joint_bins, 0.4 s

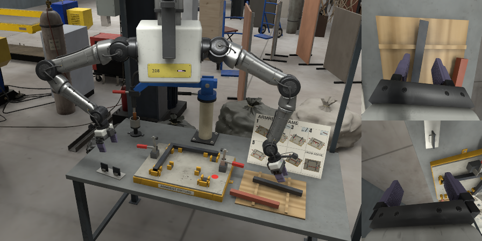R joints 0 79 -74 132 16 -44 11, 134 -322 238, 8 19 -98, -92 40 0, 94. L joints 37 67 -118 86 1 -42 -21, 219 584 104, 23 43 -87, 88 -47 0, 51. Torso joints 642. Base. Camera 1615 62 1157, -89 0 -46, -1 100 0

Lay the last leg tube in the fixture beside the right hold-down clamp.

128 128 128 128 128 128 128 255 127 112 116 98 146 182 127 138 128 128 128 128
